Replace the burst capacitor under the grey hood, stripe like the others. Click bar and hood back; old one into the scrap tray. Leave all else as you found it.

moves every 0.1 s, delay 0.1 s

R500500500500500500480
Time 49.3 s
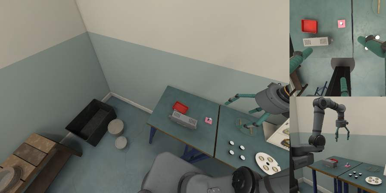C552 R623621314492598518599505516128e598543251

R496505502500498499500
R489513506499494498500
R480524512498489497500
R472533516498484497500
R468538518498482496500
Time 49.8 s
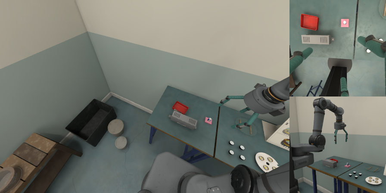C552 R616629318494599515596502528127e597543254

R467539518498481496500
R467540519498481496500
R467539519498481497500
R467540519497481497500
R467540518497481497500
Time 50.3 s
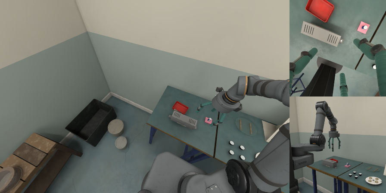C552 R598651328497600508579498561108e594546271

R466540518497481498500
R467539519498481498500
R470540517498482498500
R475540514498485499500
R484541510499490499500e488526531
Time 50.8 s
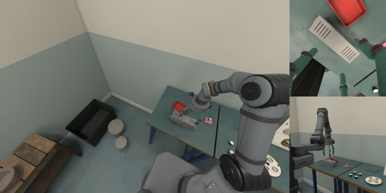C552 R581673337500600500554500584108e585555295

R493543505e494529524
R499538501e498524519
R501528500501500501500e501518513
R501517500
hold
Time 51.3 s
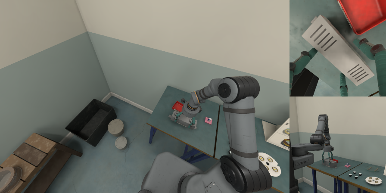C552 R578693339500600499548501588108e581568309

hold
hold
R500500500500500500461
R501500501
R501499501
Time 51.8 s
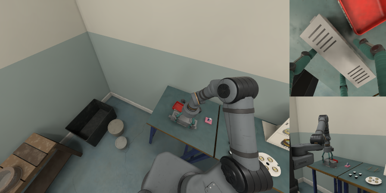C552 R578693339500600500548500588105e581570309

hold
hold
hold
hold
R500495499500500500490
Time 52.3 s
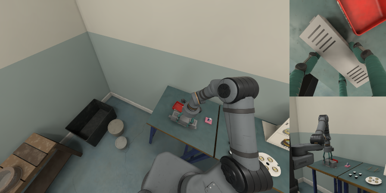C552 R578693340500600500548500588082e582569309

R500488499500500500490
R500477500
R500467499
R498468497
R496470493
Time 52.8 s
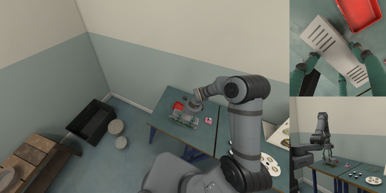C552 R578683339500600500548500588081e582564305

R490478482
R484489471
R480499465
R480508465
R484520473
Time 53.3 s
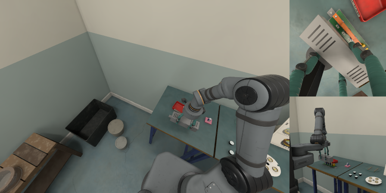C552 R571676326500600501548499588081e579555293

R491531483
R496535492
R499534498
R500525500
R500515500
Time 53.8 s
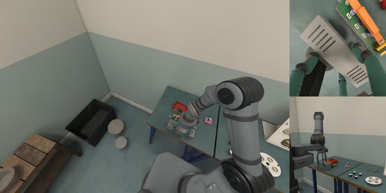C552 R567693319500600499548501588081e573563300

R500506500
R500501500
hold
hold
R500500500500500500518
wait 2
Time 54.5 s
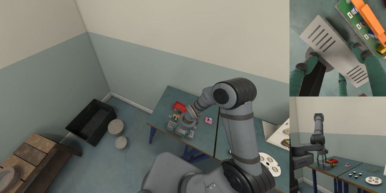C552 R567695319500600500548500588081e572566303

hold
hold
hold
hold
hold
R500489500
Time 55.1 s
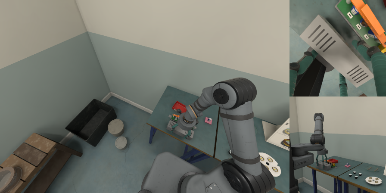C552 R567695319500600500548500588099e572566303

R500478500
R501469501
R502466505500500500460
R504472514500500500460
R506483523499500500460
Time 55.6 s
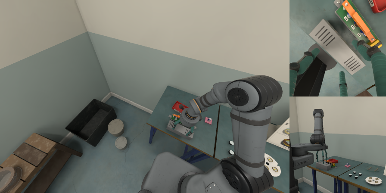C552 R568681321500600500548500588098e575557295

R510493535499500500460
R513499543500500500460
R512504540500500499460
R509508531501500499468
R506514519
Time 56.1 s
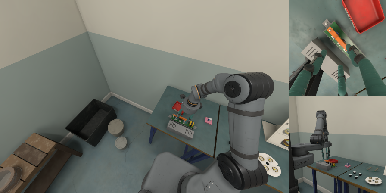C552 R573679340500600499548501588056e579560303

R503519509501500500500
R501519503
R500514501
R500507500
hold
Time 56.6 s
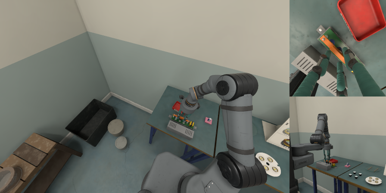C552 R574688344500600499548501588038e579566310

hold
hold
R500500500500500500472
hold
hold
hold
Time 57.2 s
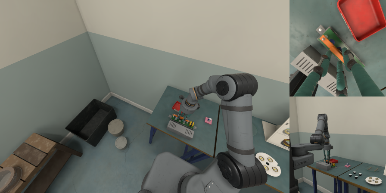C552 R574688344500600500548500588030e579567310

hold
hold
hold
hold
hold
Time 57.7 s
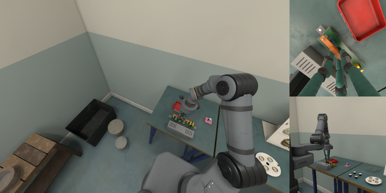C552 R574688344500600500548500588020e579567310

hold
hold
hold
R499495500
R500489500
R502481500
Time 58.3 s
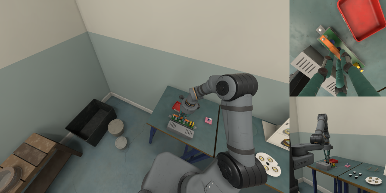C552 R574688344500600500548500588019e579566310

R506481500
R518488501
R530494501
R542498502e527504492
R550500502e531507494
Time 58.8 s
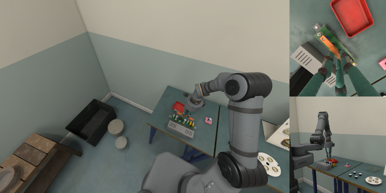C552 R582680344500600500548500588019e584562306

R549504501
R542509501
R529519501501501499500
R517529501
R507533500
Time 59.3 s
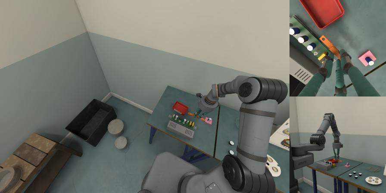C552 R605685345499600500548501587019e598568306

R502532500
R500525500
R499515500
R499506500
hold
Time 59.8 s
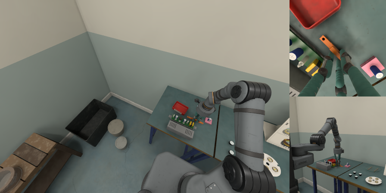C552 R607699345500600500549500587019e601577312

hold
hold
R500500500500500500514
hold
hold
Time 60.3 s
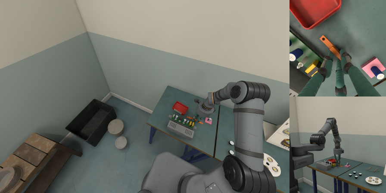C552 R607699345500600501549499587023e601578312

hold
hold
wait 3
R500491500
R500480500
R499470500
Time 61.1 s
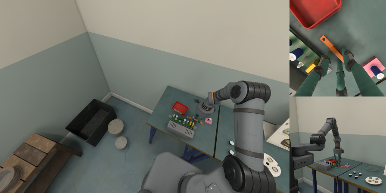C552 R607698345500600501549500587034e600576311

R497465500
R491470500
R483480500499500500497
R470490500
R460497499499499500500
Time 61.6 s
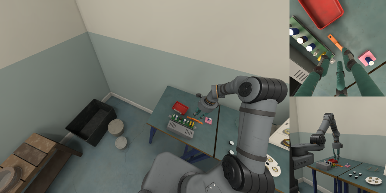C552 R603683345500600501549499587033e596566305

R454499499
R454500499
R461502499
R470505499
R482510499
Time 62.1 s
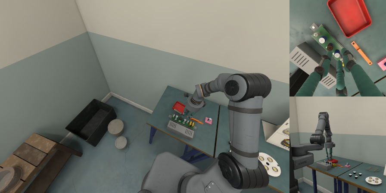C552 R580682344501600500548499588031e583563307

R491513500
R497509500
hold
hold
hold
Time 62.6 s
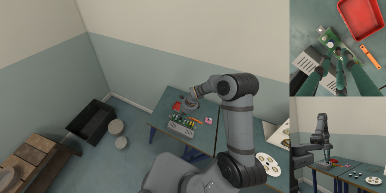C552 R574687344500600500548500588031e579566310

hold
R500506500
R500513500
R500516500
R500515500500500500495
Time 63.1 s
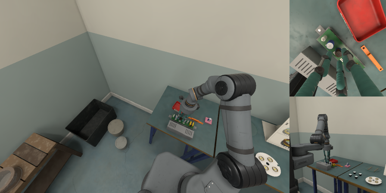C552 R574690344500600500548500588031e579568311

R500511501
R501506502500500500494
R501503501
R500501500500500500487
hold
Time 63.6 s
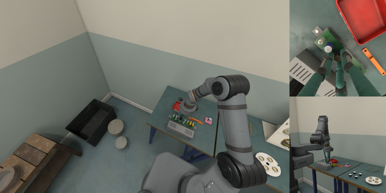C552 R575694345500600500548500588022e579571314

R500500500
hold
hold
R500495499500500500491
R500489499
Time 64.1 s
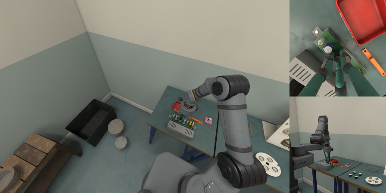C552 R575694345500600500548500588019e579571314

R500479499
R500473500
R501474504502500500500e503485484
R502476510504500499500e502487484
R504482517508500498500e501490487
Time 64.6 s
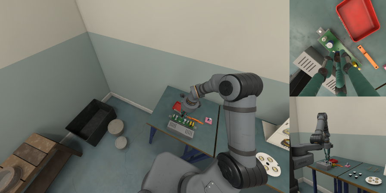C552 R575683346500600503548497588019e580564308

R506491524513500497500e501497490
R507498529516500497500e501502494
R508501531517500496500
R507502532518500496500
R505503531517499497500e505523483
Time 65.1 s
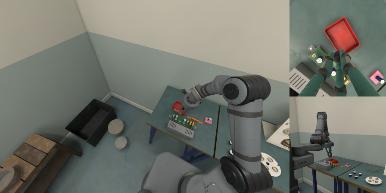C552 R579679360507596528547472584019e580563303

R505506526515499498500
R505511520512500499500
R502516514507500499500
R501518509503500499500e499528495
R501512504
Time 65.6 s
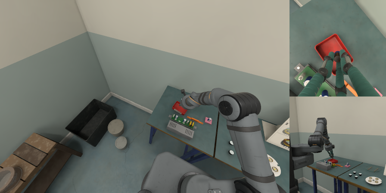C552 R581685372510588547545454576019e581577297

R501504500
hold
hold
R500510502
R501518503
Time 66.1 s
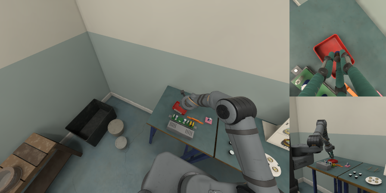C552 R581687373510587548545453576019e581581296

R501520503e500522498
R501518503501500500516e500522496
R500511501e500513497
Re500504498
hold
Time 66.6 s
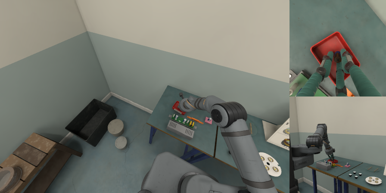C552 R582695374510587548546453576029e581590297

hold
hold
hold
hold
R500490499
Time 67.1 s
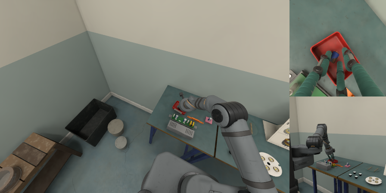C552 R582694374510587548545453576035e581590297

R500479497e501483492
R501470495e502477489
R504467493498500501500e505475490
R513474490496500501500e510473496
R523485486494500501506e516473502
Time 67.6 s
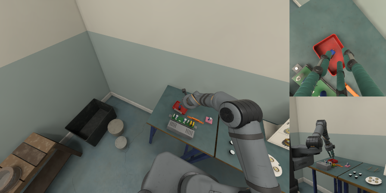C552 R583681371510588547546454576035e582581292

R534494483491500502500
R542498479488500502500
R545499477487500502500e528490504
R544499476487500503500
R545499476488500503500
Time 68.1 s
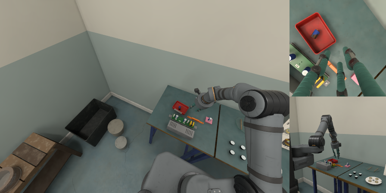C552 R604678360506596529547472583041e594570294

R545500477488499502500
R546501476487500502500
R544501477488500502500
R538502480490500501500
R528504485492500501500
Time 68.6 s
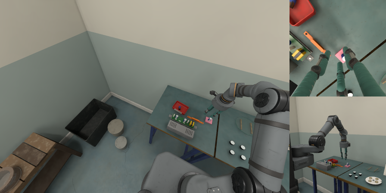C552 R628678347501600507548494587041e610572296

R517509491495500500500
R509512495497500500500
R503509498
R501503500500500499500
R500500500
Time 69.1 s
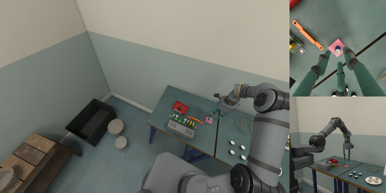C552 R635682343499600500548501588041e616576299

hold
R500501500
R500508500
R499516500
R499520500
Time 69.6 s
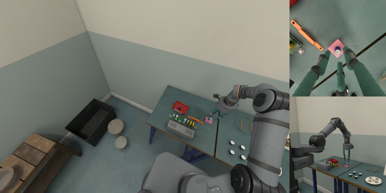C552 R635685343500600500548500588041e616577299

R500521500500501500496
R500517500
R500511500
R500505500
hold
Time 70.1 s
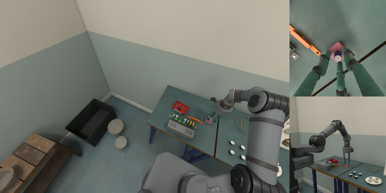C552 R634693343500600500549500587037e617582302

R500500500
R500500500500500500473
R500501500
hold
hold
hold
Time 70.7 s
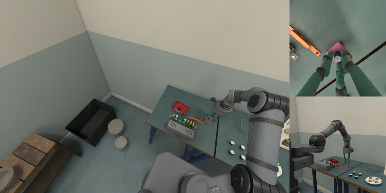C552 R635694343500600500549500587021e617583302

hold
hold
hold
hold
hold
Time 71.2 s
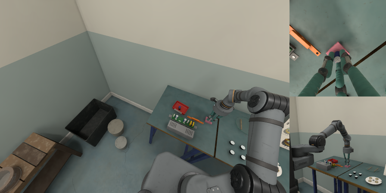C552 R635694344500600500549500587019e617583302

hold
hold
R500493500
R500483500
R498472500e495484490
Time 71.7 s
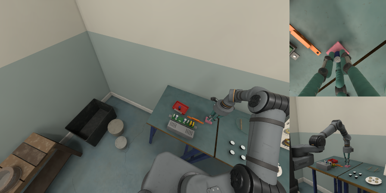C552 R634692343500600500549500587019e617582302

R495466500e493482488
R487469501
R476478501
R462490501
R451497501500499500500
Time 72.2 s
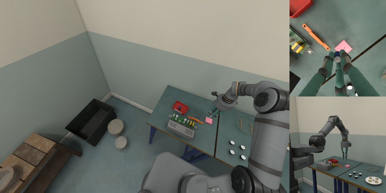C552 R626677344500600500549500587019e612572297

R446499501
R445500501
R445500501
R446500501
R447500501
